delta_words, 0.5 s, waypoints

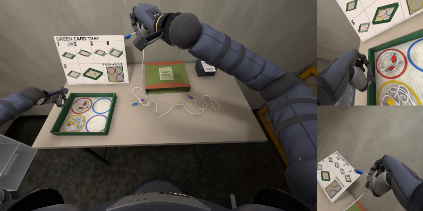R -76 220 471, -40 74 54, -44 -67 60, 0, tips 17 39 107, 19 52 108, 7 45 65, -10 42 57, -22 41 52. L -517 589 429, 0 100 0, 37 0 -93, 0, tips 17 -40 106, 20 -51 108, 7 -44 68, -10 -41 61, -22 -40 55. Base. Head 0 54. Camera 1462, 0 81 58, 100 0 0

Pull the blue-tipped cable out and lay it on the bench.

R down 1t501505497i501495497m500500500r500499500l501499501 L right 0 open 1t500498499i500501500m500500500r500500500l500500500 B500500500
